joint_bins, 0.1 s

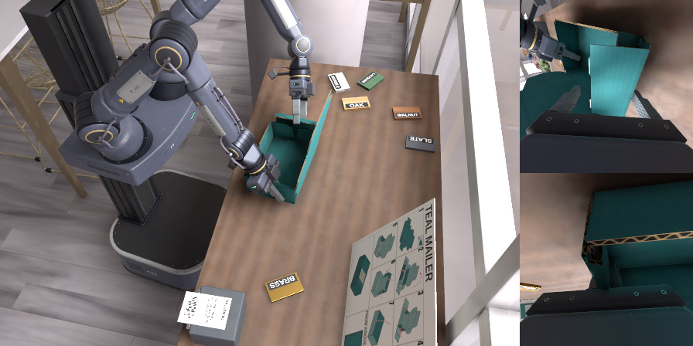R joints -32 57 -29 108 24 -7 -9, 545 -114 23, 52 0 -85, 0 100 1, 9. L joints 28 45 23 100 20 31 -25, 525 128 94, 24 -68 -69, -1 71 -70, 96. Torso joints 522. Base. Camera 810 -831 1112, -26 56 -79, 93 36 -5

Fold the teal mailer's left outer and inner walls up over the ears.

128 128 128 128 128 128 128 0 128 128 132 131 130 121 127 214 128 128 128 128
